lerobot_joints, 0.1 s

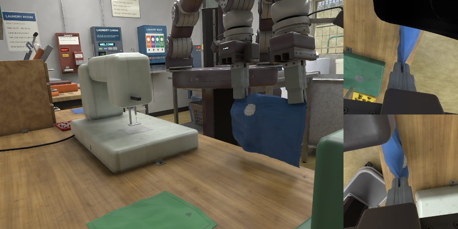R joints -30 44 12 65 -2 53 -22, 530 78 942, 11 4 -99, 80 -60 7, 2. L joints -2 45 8 68 -7 49 -120, 609 189 944, 17 9 -98, -80 60 -8, 2. Torso joints 675. Camera 1152 81 1029, -94 -28 -21, -27 96 -6
{"right_j1.pos": -30.3, "right_j2.pos": 44.0, "right_j3.pos": 11.7, "right_j4.pos": 64.8, "right_j5.pos": -2.0, "right_j6.pos": 52.7, "right_j7.pos": -22.1, "right_grip.pos": 2, "left_j1.pos": -2.2, "left_j2.pos": 45.3, "left_j3.pos": 8.3, "left_j4.pos": 67.8, "left_j5.pos": -7.1, "left_j6.pos": 49.3, "left_j7.pos": -119.9, "left_grip.pos": 2, "t1.pos": 674.9}

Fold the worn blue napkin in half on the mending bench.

{"right_j1.pos": -30.9, "right_j2.pos": 42.2, "right_j3.pos": 11.1, "right_j4.pos": 65.3, "right_j5.pos": -2.9, "right_j6.pos": 54.3, "right_j7.pos": -21.1, "right_grip.pos": 4, "left_j1.pos": -2.0, "left_j2.pos": 43.7, "left_j3.pos": 7.6, "left_j4.pos": 68.0, "left_j5.pos": -6.6, "left_j6.pos": 51.3, "left_j7.pos": -120.6, "left_grip.pos": 4, "t1.pos": 674.8}
